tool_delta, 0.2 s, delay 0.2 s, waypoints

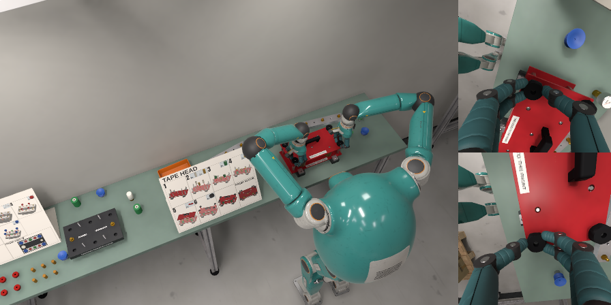R 476 1664 1142, -1 100 0, -30 0 95, 21, tips 0 -19 144, 12 18 145, -12 20 146. L 249 1665 1052, -1 100 1, -67 -2 74, 20, tips 0 19 144, 12 -18 146, -12 -19 146. Base. Camera 2639, -3 83 55, 100 4 0

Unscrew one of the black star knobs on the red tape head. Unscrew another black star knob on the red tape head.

R498501498500500392485t500539474i500469485m500467484 L500499498499500392485t500461473i500535482m500536481 B500500500
